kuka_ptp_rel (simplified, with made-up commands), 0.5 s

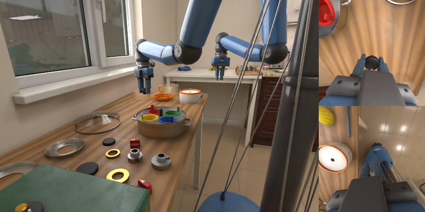R joints 25 -19 129 0 -110 28, 289 -313 147, 0 0 -100, -80 -60 0, 17. L joints -15 18 83 0 -100 104, 528 94 115, 0 -1 -100, 100 -1 0, 38. Torso joints 837. Base. Camera -119 745 322, 61 -73 -30, -77 -64 -3

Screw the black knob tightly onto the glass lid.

R: PTP_REL {A1 0.11, A2 0.03, A3 -0.06, A4 0.03, A5 0.01, A6 -0.10}
L: PTP_REL {A1 15.81, A2 1.87, A3 -3.39, A4 -0.31, A5 1.26, A6 31.25}
L: GRIP(26.7)
